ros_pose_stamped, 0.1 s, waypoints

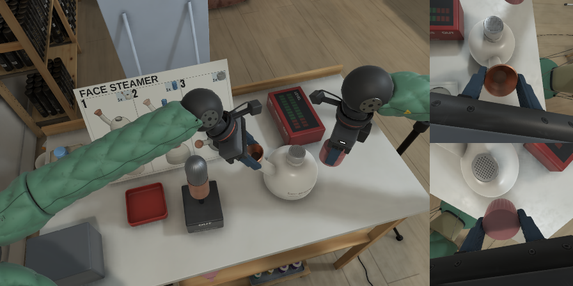R 609 -43 196, 0 0 -100, 87 -49 0, 56. L 610 151 189, -2 -58 -82, -100 4 0, 51. Base. Camera 204 240 824, 58 1 -82, -3 -100 -3
right_pose: {position: {x: 0.6086, y: -0.0434, z: 0.1963}, orientation: {x: -0.863, y: -0.506, z: -0.002, w: 0.000}}
right_gripper: {position: 0.0555}
left_pose: {position: {x: 0.6100, y: 0.1506, z: 0.1888}, orientation: {x: 0.661, y: -0.686, z: 0.209, w: 0.219}}
left_gripper: {position: 0.0515}
base: {forward: 0.0000, left: 0.0000, turn_left: 0.000}

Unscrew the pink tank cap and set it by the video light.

right_pose: {position: {x: 0.5828, y: -0.1323, z: 0.0878}, orientation: {x: -0.931, y: -0.364, z: -0.002, w: 0.001}}
right_gripper: {position: 0.0463}
left_pose: {position: {x: 0.6097, y: 0.1505, z: 0.1892}, orientation: {x: 0.657, y: -0.690, z: 0.210, w: 0.218}}
left_gripper: {position: 0.0436}
base: {forward: 0.0001, left: -0.0002, turn_left: -0.001}
